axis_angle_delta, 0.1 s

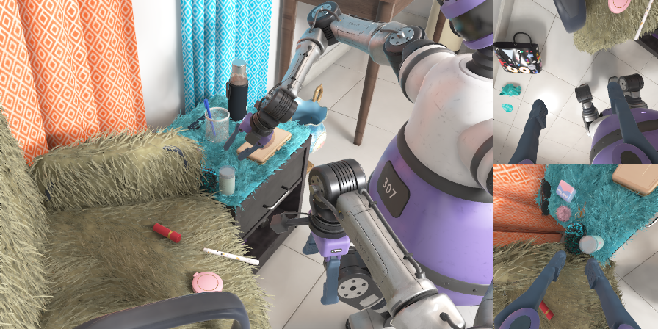R 424 -399 183, 47 -30 -83, -76 34 -55, 34. L 376 177 329, 0 0 -100, 0 -100 0, 100. Camera 649 748 1054, -17 -77 -62, -98 19 4

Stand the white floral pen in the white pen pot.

right position: 0.2 4.9 -0.2; rotation: 0.59 -0.03 -0.81 17.3
left position: 0.0 0.0 0.0
